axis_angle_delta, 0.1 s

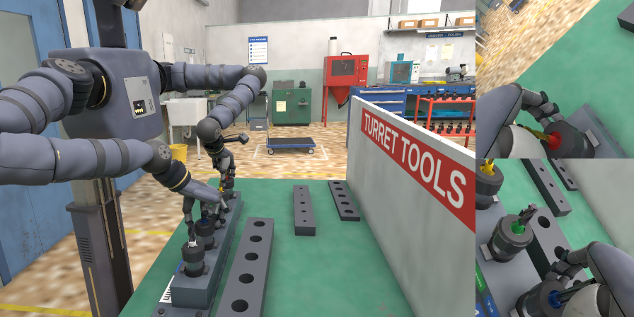R 370 -178 120, 0 0 -100, 76 65 0, 45, tips 15 15 125, 25 74 125, 6 75 125, -10 43 56, -22 42 51. L 332 120 121, 0 0 -100, 1 -100 0, 45, tips 14 -15 124, 25 -74 126, 6 -74 125, -10 -43 56, -22 -42 51. Base. Camera 646 -811 494, -27 92 -29, 96 27 -4

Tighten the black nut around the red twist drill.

right position: 0.1 -0.1 0.0; rotation: 0.00 0.00 1.00 2.5; gripper: 5.0; thumb: 0.0 -0.2 0.0; index: 0.0 0.4 0.0; middle: 0.0 0.4 0.0; ring: 0.0 -0.1 0.0; little: 0.0 0.0 0.0
left position: 0.0 -0.1 -0.1; rotation: -0.19 -0.05 0.98 2.5; gripper: 4.9; thumb: 0.1 0.3 0.0; index: 0.0 -0.3 0.0; middle: 0.0 -0.3 0.0; ring: 0.0 0.1 0.0; little: 0.1 0.1 0.1
base: 0.0 0.0 0.0
